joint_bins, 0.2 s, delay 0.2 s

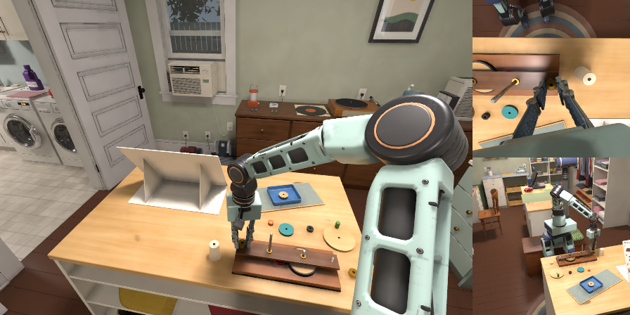R joints 33 42 59 111 -45 54 -135, 473 91 87, 0 0 -100, -6 100 0, 25. Torso joints 386. Base. Camera 10 131 685, 85 -4 -52, -4 -100 0

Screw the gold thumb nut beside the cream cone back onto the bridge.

128 128 128 128 128 128 128 26 128 128 128 128
